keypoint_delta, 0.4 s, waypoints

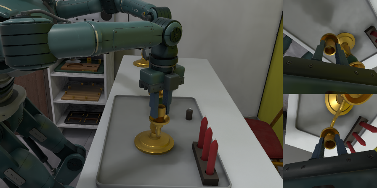R 61 332 627, 0 100 0, 80 0 59, 29. L 60 332 856, 0 100 0, 52 0 -86, 29. Base. Camera 519, 1 41 91, 100 -4 0

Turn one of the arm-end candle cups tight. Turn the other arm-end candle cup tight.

R501500499502499538498499460 L501500500461500503539500496 B500500500
